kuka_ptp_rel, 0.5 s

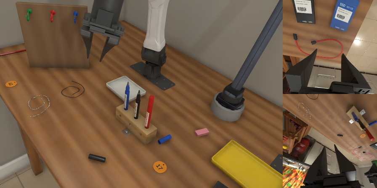R joints 22 7 73 80 94 -30, 378 -209 230, 34 6 -94, -74 63 -23, 27. L joints 1 22 80 75 89 0, 399 292 111, 5 -2 -100, 1 100 -2, 75. Camera 649 214 519, -57 -54 -62, -74 67 10

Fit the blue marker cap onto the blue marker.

R: PTP_REL {A1 12.97, A2 -2.42, A3 6.41, A4 -1.15, A5 3.62, A6 -19.71}
R: GRIP(26.8)
